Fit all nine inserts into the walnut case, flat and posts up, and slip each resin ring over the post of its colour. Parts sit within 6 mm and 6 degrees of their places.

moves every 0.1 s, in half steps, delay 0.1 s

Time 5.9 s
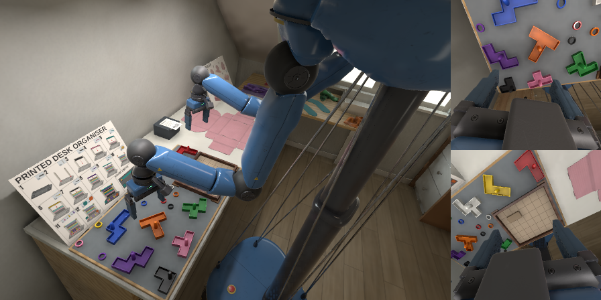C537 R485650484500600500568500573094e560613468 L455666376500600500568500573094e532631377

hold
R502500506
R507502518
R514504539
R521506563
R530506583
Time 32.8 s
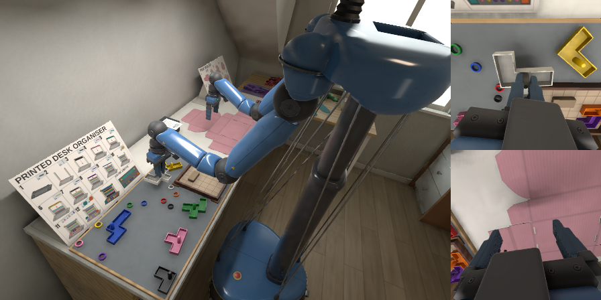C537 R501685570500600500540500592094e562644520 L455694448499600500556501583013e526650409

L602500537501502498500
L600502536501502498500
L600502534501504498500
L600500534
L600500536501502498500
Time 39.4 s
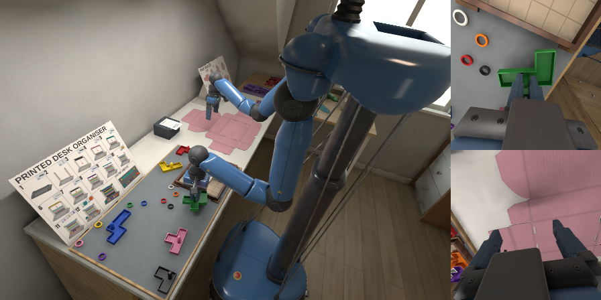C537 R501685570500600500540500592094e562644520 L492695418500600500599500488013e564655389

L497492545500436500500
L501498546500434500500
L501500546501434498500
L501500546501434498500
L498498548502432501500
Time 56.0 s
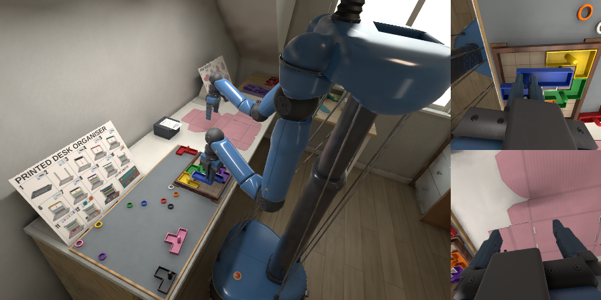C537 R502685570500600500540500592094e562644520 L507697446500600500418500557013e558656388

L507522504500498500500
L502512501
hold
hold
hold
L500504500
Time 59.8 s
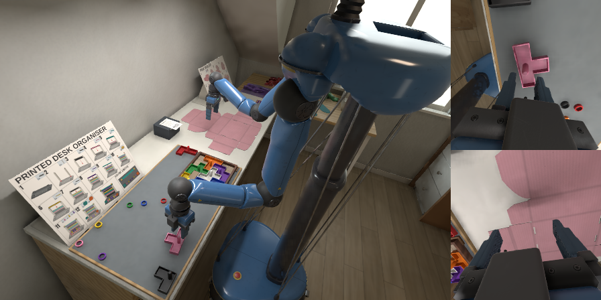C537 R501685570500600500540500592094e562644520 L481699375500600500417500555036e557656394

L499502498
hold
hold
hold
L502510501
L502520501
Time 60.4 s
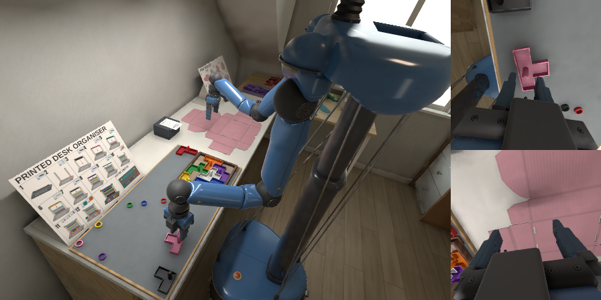C537 R501685570500600500540500592094e562644520 L481701375500600500417500555036e557656394

L502528501
L502532501500498500464
L502524501
L500512500
L500506500
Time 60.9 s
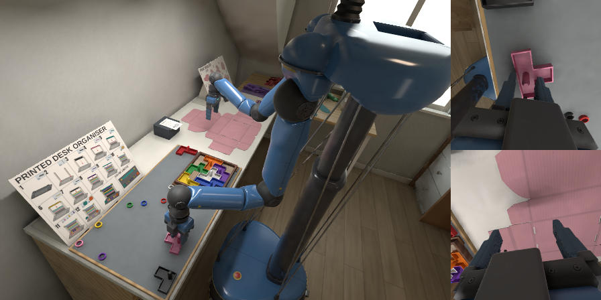C537 R501685570500600500540500592094e562644520 L481707375500600500416500555035e558656394

hold
hold
hold
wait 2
L500486500
L499470502500502500500
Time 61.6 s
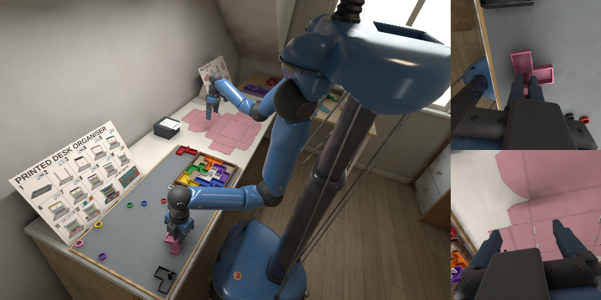C537 R501685570500600500540500592094e562644520 L481707375500600500416500555013e559656394

L501448511500506500500
L503434524500512500500
L503452547500534500500
L505478568500556500500
L506494579502564499500
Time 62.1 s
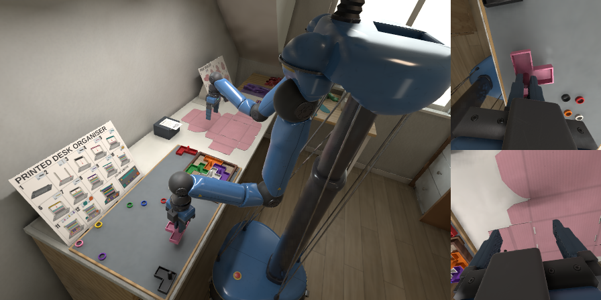C537 R501685570500600500540500592094e562644520 L482695383500600499428500570013e559656394

L507500581502566499500
L505500581502568501500
L505500581502568501500
L505500581500566500500
L505500581500566500500
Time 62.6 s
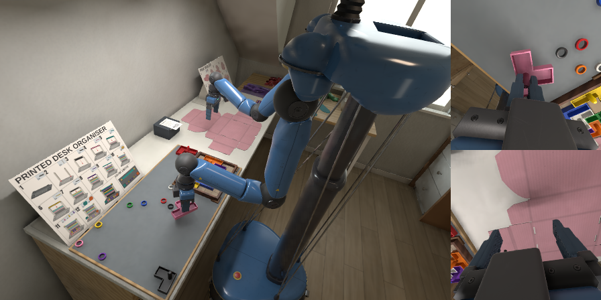C537 R501685570500600500540500592094e562644520 L484695405500600500484501599013e560656392

L505500581502568499500
L505500581502568499500
L505500581502566501500
L505500581502566501500
L506500579500566500500
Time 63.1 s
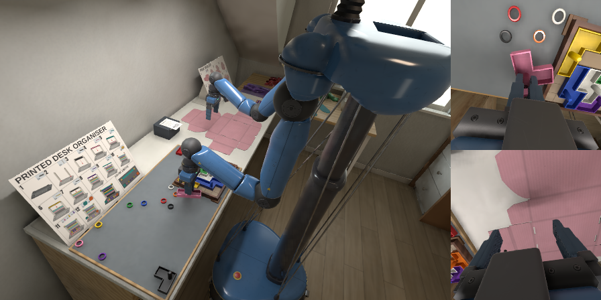C537 R501685570500600500540500592094e562644520 L485694427500600500546500589013e554656393

L505498581500566500500
L505500581502566499500
L505500581502566499500
L506498579502566501500
L506498579500566500500
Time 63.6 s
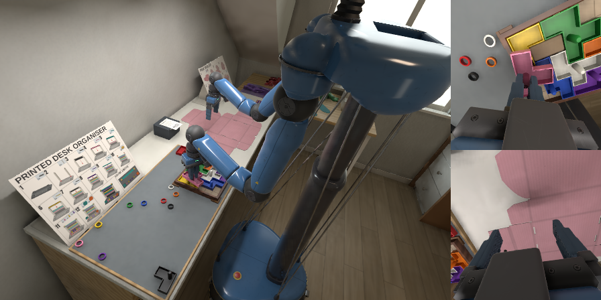C537 R501685570500600500540500592094e562644520 L487695449500600500590500544013e545655400

L506500579500566500500
L506500579502566501500
L506498579502566499500
L505498581501566498500
L505498581500566500500
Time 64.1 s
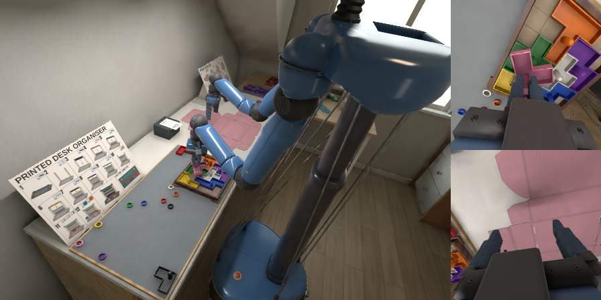C537 R501685570500600500540500592094e562644520 L488695471500600500598500482013e537652413

L506500579502566501500
L506504571502560501500
L506510558502550501500
L504518537502530501500
L502522515500512500500
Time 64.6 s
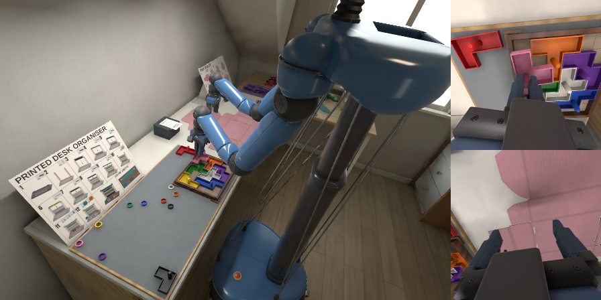C537 R501685570500600500540500592094e562644520 L490696490500600500575500433013e533648424

L501518504
L500508500
L500502500
hold
hold
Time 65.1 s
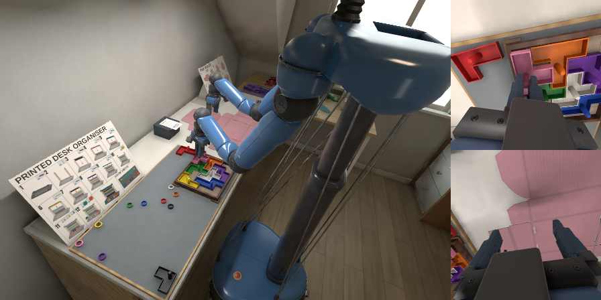C537 R501685570500600500540500592094e562644520 L490700492500600500573500431013e533648425

L501504498
L501510498502500501500
L501516498
L501518498
L501520498
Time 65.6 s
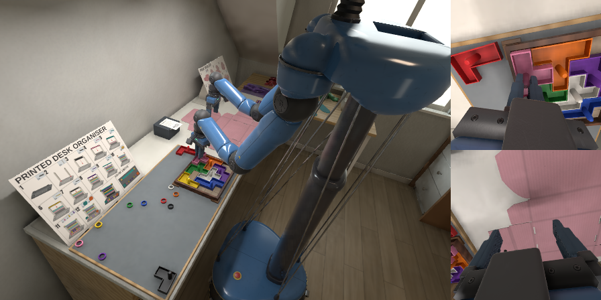C537 R501685570500600500540500592094e562644520 L490703491500600500573500431013e533648424

L500520500500500500512
L500514500
hold
L500500500
hold
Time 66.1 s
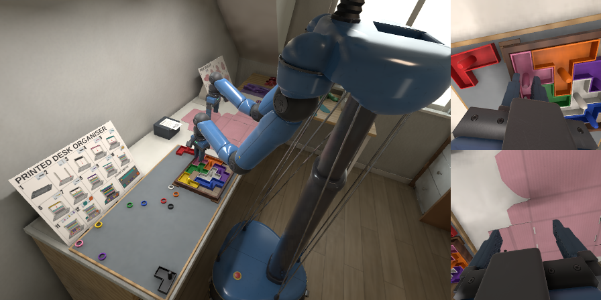C537 R501685570500600500540500592094e562644520 L490706491500600500573500431025e533648424

L502500501
hold
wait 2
L500478500
L498458501500500500511
L486462519
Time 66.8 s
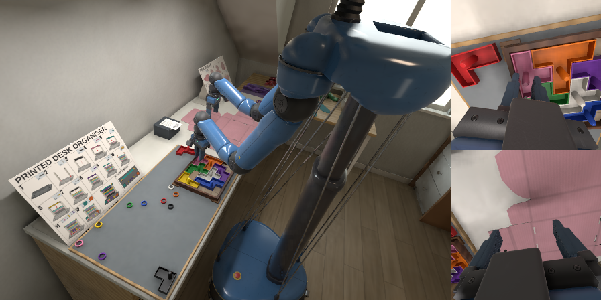C537 R501685570500600500540500592094e562644520 L490702492500600501573500431025e533648424

L472478538
L456490558
L449496566
L453498561
L462498549
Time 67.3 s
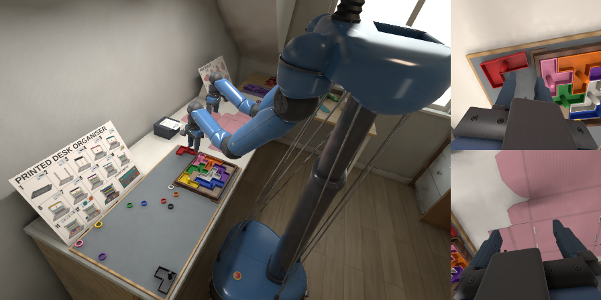C537 R501685570500600500540500592094e562644520 L479699506500600500573500431036e523637439

L473498534
L484500520
L493502510
L496502505
hold
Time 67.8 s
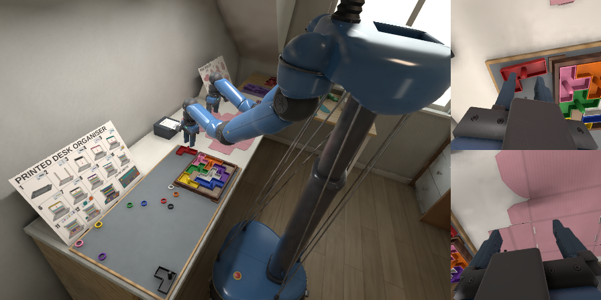C537 R501685570500600500540500592094e562644520 L474699512500600500573500431036e518631446

L500502500
hold
hold
L498510499
L494522498
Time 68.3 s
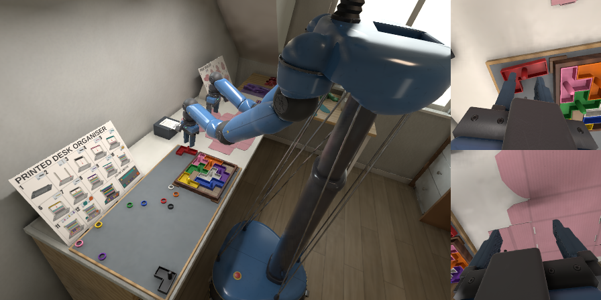C537 R501685570500600500540500592094e562644520 L474701512500600500573500431036e518630446

L494530500
L498532501500500500464
L500524500
L500512500
L500504500
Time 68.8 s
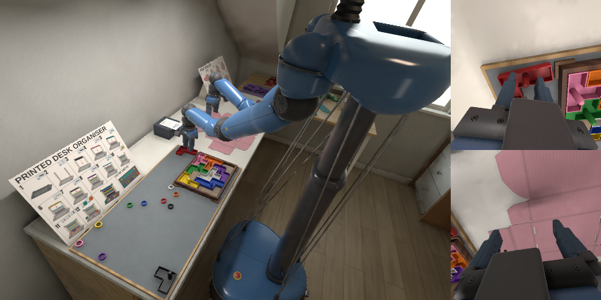C537 R501685570500600500540500592094e562644520 L473707512500600500573500431031e516628448

hold
hold
hold
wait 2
L500486500
L501470498
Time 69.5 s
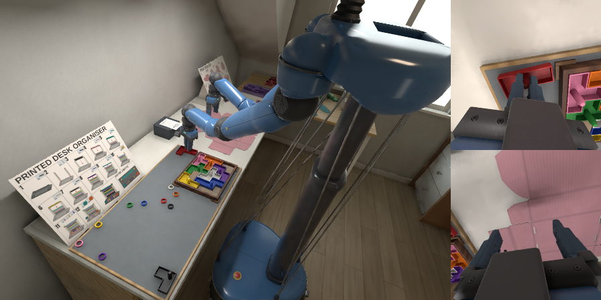C537 R501685570500600500540500592094e562644520 L473706512500600500573500431013e517628447

L505448491500496500500
L508436479498488499500
L515452465498468499500
L521476452500446500500
L524492447500434500500
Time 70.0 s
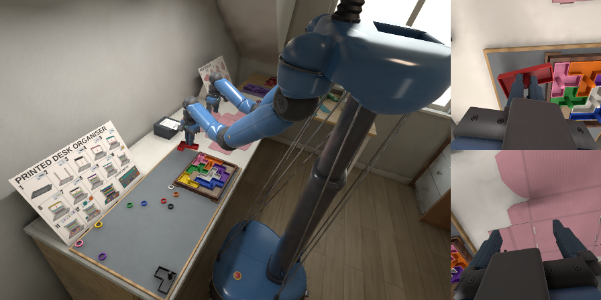C537 R501685570500600500540500592094e562644520 L476694505500600500587501451013e522637439

L524498447499432498500
L524500447499432498500
L524500447500434500500
L525500445500434500500
L523500444498432499500
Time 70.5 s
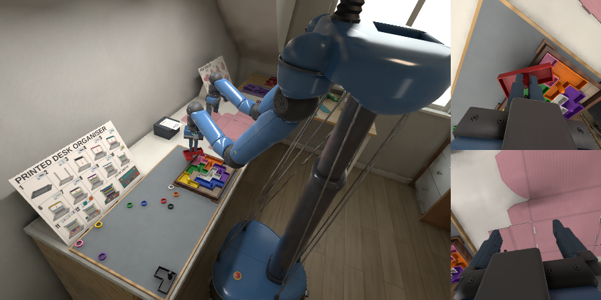C537 R501685570500600500540500592094e562644520 L483694490500600501599500513013e530647426

L522500446498432499500
L524500447500434500500
L524502447500434500500
L524500447498434499500
L524500447498434499500
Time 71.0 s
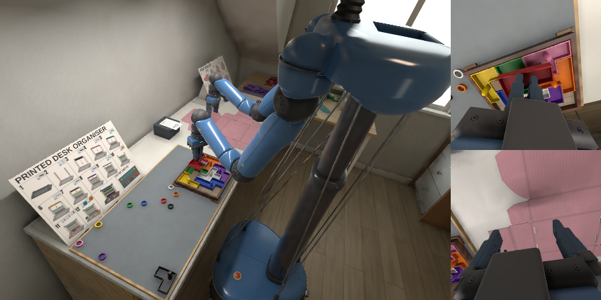C537 R501685570500600500540500592094e562644520 L489694475500600500572500570013e538652413

L522500446500434500500
L523500444500432500500
L525500445500432500500
L524500447500434500500
L524500447501434498500
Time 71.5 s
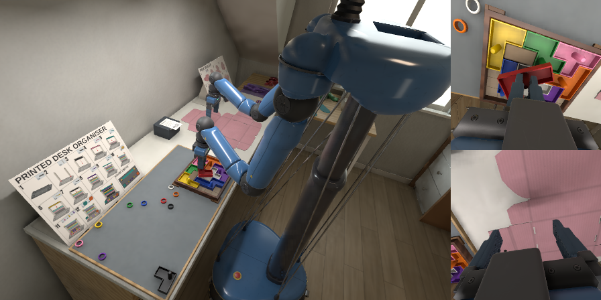C537 R501685570500600500540500592094e562644520 L496694460500600500516500599013e547655401

L524500447501434498500
L524500447498434499500
L524500447498432499500
L522500446500434500500
L520504454500440500500
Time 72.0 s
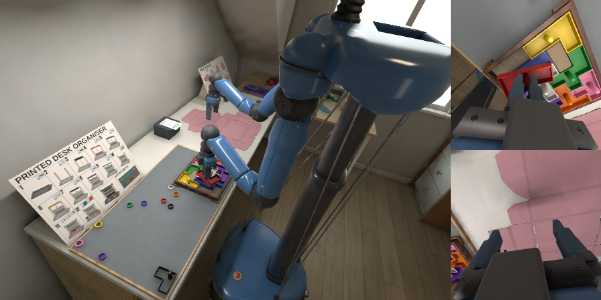C537 R501685570500600500540500592094e562644520 L502694445500600500454500589013e557656390

L518512461500448500500
L512520474500470500500
L506522487500490500500
L502518494498498499500
L500510500
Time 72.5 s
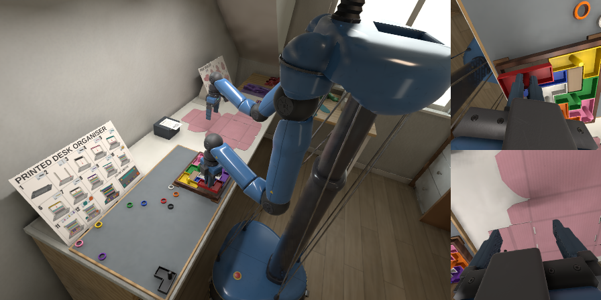C537 R501685570500600500540500592094e562644520 L505699439500600500433500574013e562655385

hold
L500500500
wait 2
L500506500
L498512499499500502500
L498514499
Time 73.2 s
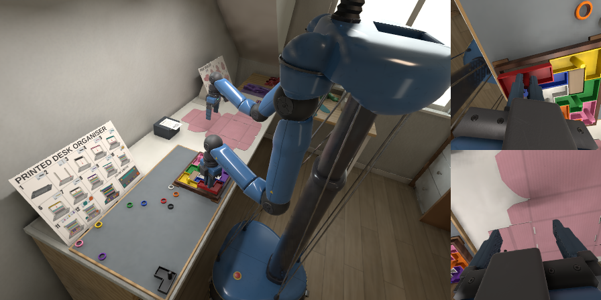C537 R501685570500600500540500592094e562644520 L505701439500600500433500575013e562655385

L500516500
L500520500
L500522500500500500512
L501514498
L501506498
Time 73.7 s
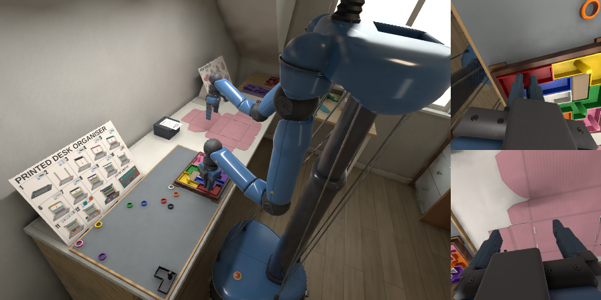C537 R501685570500600500540500592094e562644520 L505706439500600499433500575013e563655384

L500502500
hold
hold
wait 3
L500476500
L499456496500500500511
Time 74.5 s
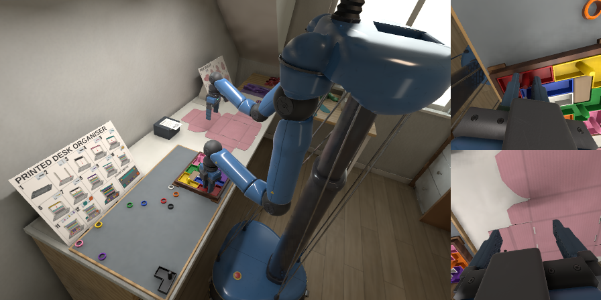C537 R501685570500600500540500592094e562644520 L505706439500600499433500575025e563655385

L493464473500504500500
L487480446500508500500
L480490421500510500500
L476496405500512500500
L476500399500512500500
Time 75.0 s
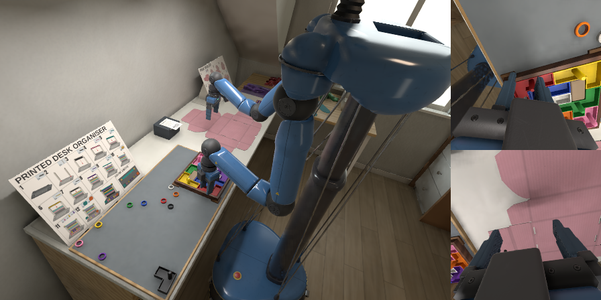C537 R501685570500600500540500592094e562644520 L501699426500600500438500579036e569654384

L474500398498514499500
L473500400498514499500
L471500400498512501500
L472502398498512501500
L473502396498514499500
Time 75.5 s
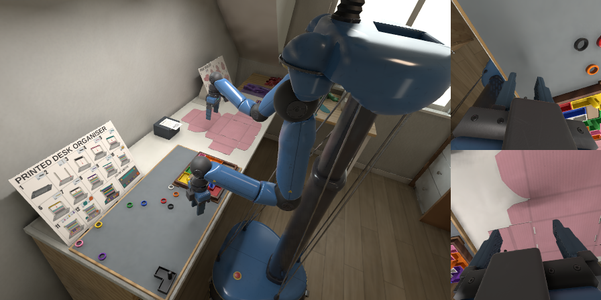C537 R501685570500600500540500592094e562644520 L494699398500600500448500585036e572654393

L474500398498514499500
L472500398498512501500
L472500398498512501500
L472500398498514499500
L472500398498514499500
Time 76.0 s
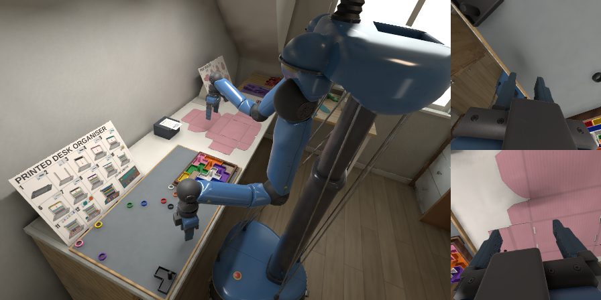C537 R501685570500600500540500592094e562644520 L487699370500600500459500591036e559656395

L472500398498512499500
L475500407500512500500
L480500421500510500500
L484500443498508499500
L490500464
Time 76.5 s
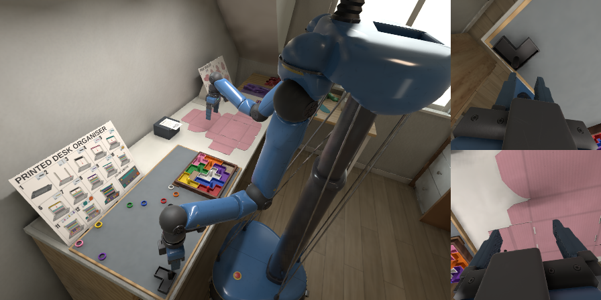C537 R501685570500600500540500592094e562644520 L480699345500600501469499595036e545655387

L495502482498502501500
L497502491
L499502498
hold
hold
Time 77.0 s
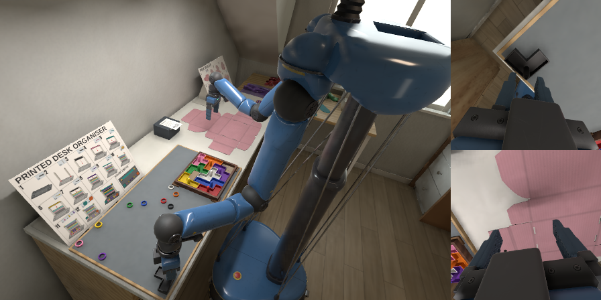C537 R501685570500600500540500592094e562644520 L479700342500600500471500596036e544655386

L500510500
L499522502
L499530502
L500532500500500500464
L500524500
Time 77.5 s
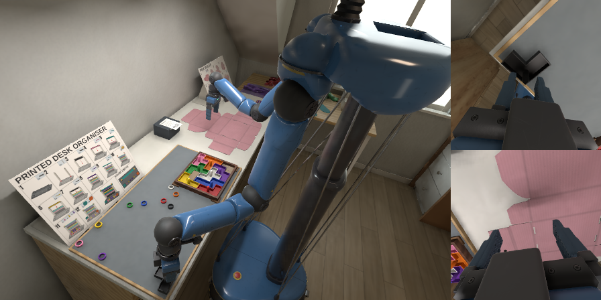C537 R501685570500600500540500592094e562644520 L479706342500600500471500596036e545655387

L500514500
hold
hold
hold
hold
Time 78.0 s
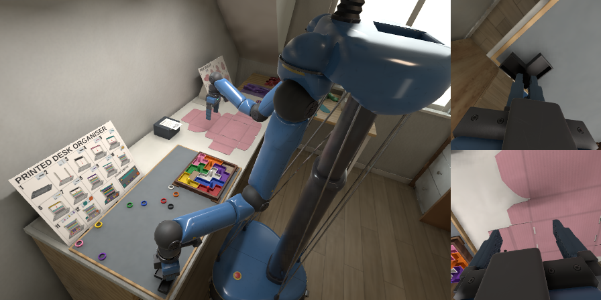C537 R501685570500600500540500592094e562644520 L479707342500600500471500596013e545655387

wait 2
L500488500
L502472501
L503448509
L505434525
L513450556501502498500
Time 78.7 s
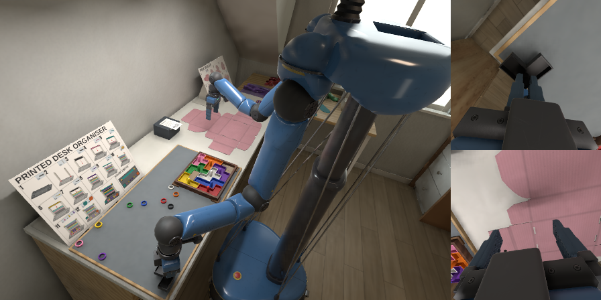C537 R501685570500600500540500592094e562644520 L479699343500600500471500596013e545655388

L520476585
L524492601
L525498604502502501500
L525500604
L525502604
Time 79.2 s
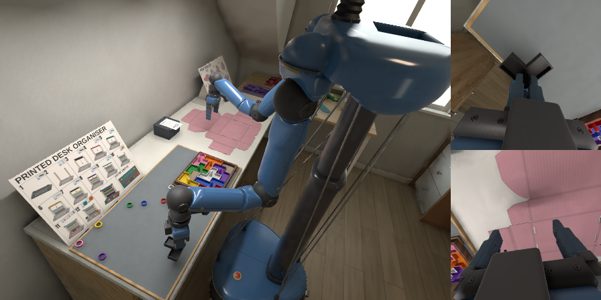C537 R501685570500600500540500592094e562644520 L485694368500600499472501596013e559656395

L525502604
L525502604502502501500
L527502604
L530500603
L532500601
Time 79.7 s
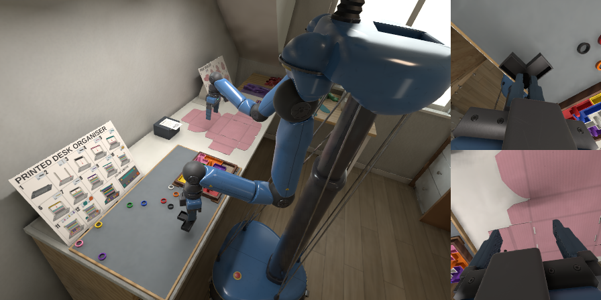C537 R501685570500600500540500592094e562644520 L492694396500600499473501596013e570654391

L534502602502502499500
L537502601
L539502601
L539500599
L542500598502502499500
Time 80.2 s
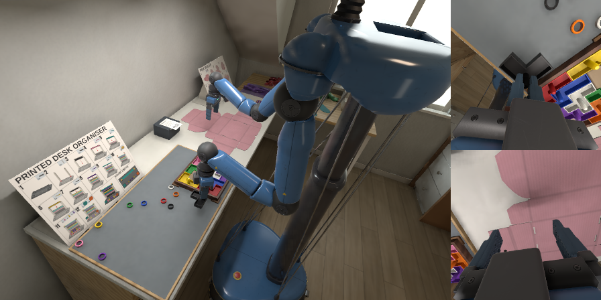C537 R501685570500600500540500592094e562644520 L502694423500600499474501597013e568654384

L544502599
L546502597
L548500598500502500500
L551500596
L551500595
